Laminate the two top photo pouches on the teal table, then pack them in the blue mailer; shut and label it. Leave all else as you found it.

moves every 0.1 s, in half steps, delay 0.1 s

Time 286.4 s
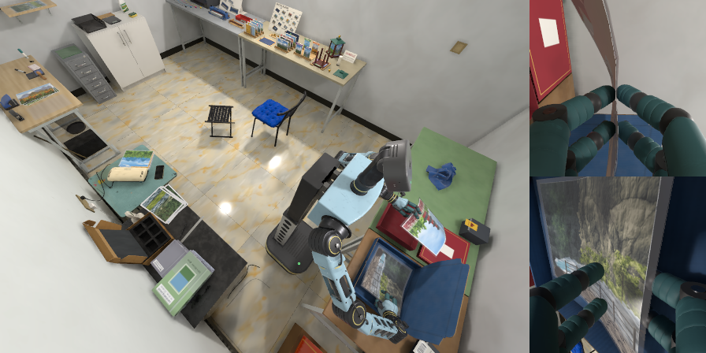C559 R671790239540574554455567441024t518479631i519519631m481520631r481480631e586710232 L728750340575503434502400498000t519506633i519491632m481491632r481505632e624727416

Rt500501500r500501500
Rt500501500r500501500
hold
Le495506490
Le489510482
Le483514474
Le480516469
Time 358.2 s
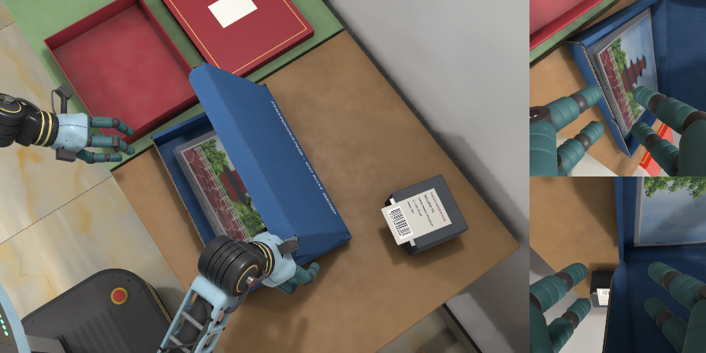C572 R517762299548585523457500590051t518466631i519534631m481533631r481466631e454743225 L436769351574567506566425506026t519521631i519479631m481479631r481521631e330697368

B500509507
B501509508
B501510508
B500510507
B500510507
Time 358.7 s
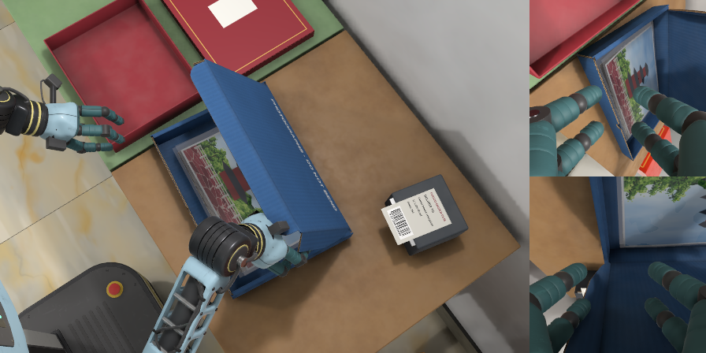C572 R513762307547585524455500589051t518466631i519534631m481533631r481466631e452743231 L431769357574567508566425508026t519521631i519479631m481479631r481521631e324697371

B501510508
B501510508
B501510507
B500509506
B500508506
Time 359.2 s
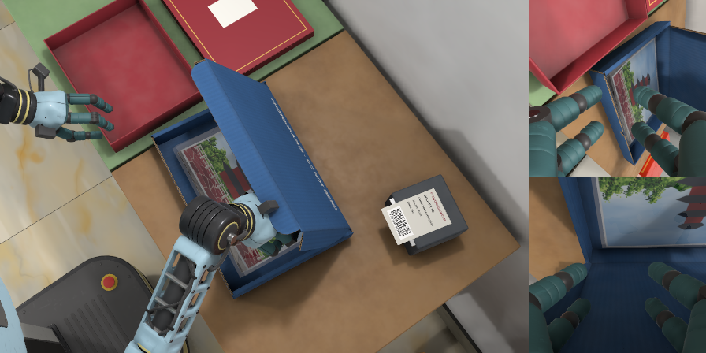C572 R508762315546585525452500588051t518466631i519534631m481533631r481466631e450743238 L425769363574567510566425510026t519521631i519479631m481479631r481521631e318697374

B500507506
B501506505
B501505503
B500503502
B500502502
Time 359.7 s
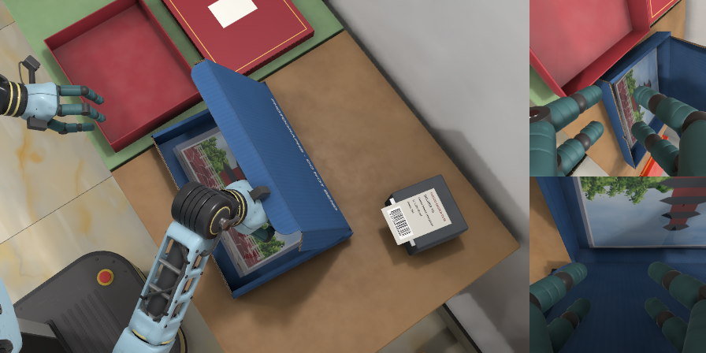C572 R506762320546585526451500587051t518466631i519534631m481533631r481466631e449743241 L422769366574567512566425511026t519521631i519479631m481479631r481521631e315697375

hold
B500502501
B500503502
hold
hold
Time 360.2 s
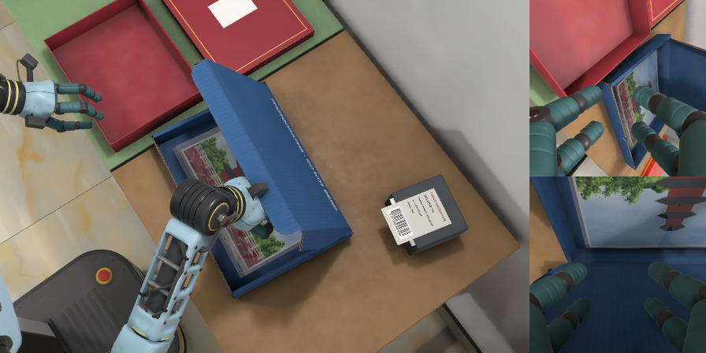C572 R505762321546585526450500587051t518466631i519534631m481533631r481466631e448743243 L421769367574567512566425511026t519521631i519479631m481479631r481521631e314697375

hold
hold
R494506492502500498500t500509500i500491500m500490500r500510500 Li500501500m500501500r500499500
R486512488504498494500t500512500i500488500m500488500r500512500
R474524478508496488500t500512500i500488500m500488500r500512500
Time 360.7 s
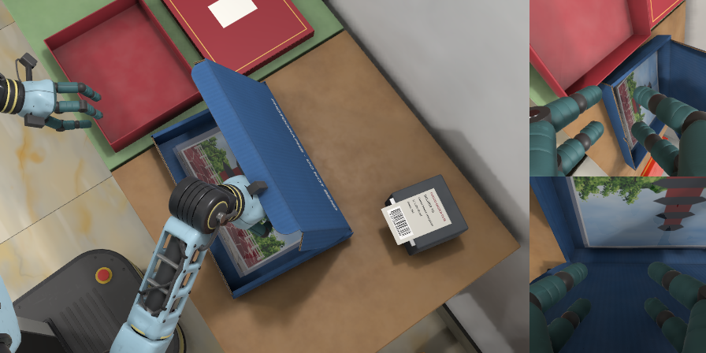C572 R504763321546585527450500587043t518471631i519530631m481529631r481471631e447743241 L421769367574567512566425511025t519521631i519479631m481480631r481521631e314697375

R466534466510494482500t500506499i500490498m500490498r500510498
R460540458510490478500t500503500i500496500m500497500r500503500 L500498498
R460542456508486476500t500508498i500489497m500488496r500511497 L504496502502502498500
R470536456504478476500t500499500i500501500m500500501r500499500 L516492514506508496500
R480530458498472476500t500498501i500502501m500502501r500498501 L532488526508514494500
